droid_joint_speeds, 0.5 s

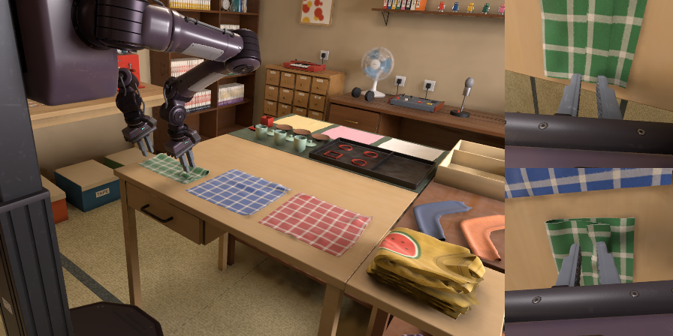R joints 80 19 -118 102 -58 -34 81, 424 -54 827, 31 -1 -95, -95 3 -31, 18. L joints 59 48 -95 111 -55 -44 47, 419 157 827, 32 -1 -95, -95 3 -32, 18. Torso joints 798. Base. Camera -415 -887 1332, 76 52 -39, 58 -81 6

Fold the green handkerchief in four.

[0.02, -0.11, 0.12, -0.38, -0.11, 0.55, -0.17, 0.87, 0.11, -0.29, 0.15, -0.42, -0.43, 0.47, 0.08, 0.87, 0.000, 0.000, 0.000, 0.000]
